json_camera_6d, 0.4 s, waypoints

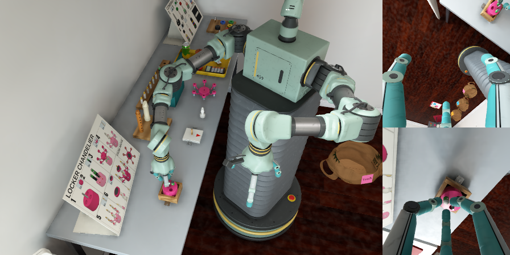R -110 217 1369, 3 69 72, 97 17 -19, 19, tips 0 -18 146, 15 8 146, -16 9 146. L 189 160 994, 3 69 73, -71 -50 50, 142, tips 0 82 147, 71 -41 147, -71 -41 147. Base. Camera 1236, -2 -69 -72
{"right": {"position": [-0.110, 0.217, 1.369], "rotation": [0.255, -0.704, 0.663, 0.967, 0.168, -0.194], "gripper": 0.019, "thumb": [0.000, -0.018, 0.146], "index": [0.015, 0.008, 0.146], "middle": [-0.016, 0.009, 0.146]}, "left": {"position": [0.189, 0.160, 0.994], "rotation": [-0.703, 0.529, -0.476, -0.711, -0.498, 0.496], "gripper": 0.142, "thumb": [0.000, 0.082, 0.147], "index": [0.071, -0.041, 0.147], "middle": [-0.071, -0.041, 0.147]}, "base": [0.000, 0.000, 0.000]}

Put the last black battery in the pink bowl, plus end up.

{"right": {"position": [-0.136, 0.073, 1.442], "rotation": [0.254, -0.705, 0.662, 0.967, 0.174, -0.186], "gripper": 0.029, "thumb": [0.000, -0.022, 0.146], "index": [0.020, 0.011, 0.147], "middle": [-0.019, 0.011, 0.146]}, "left": {"position": [0.189, 0.159, 0.995], "rotation": [-0.702, 0.528, -0.477, -0.711, -0.497, 0.497], "gripper": 0.142, "thumb": [0.000, 0.082, 0.147], "index": [0.071, -0.041, 0.147], "middle": [-0.071, -0.041, 0.147]}, "base": [0.000, 0.000, 0.000]}
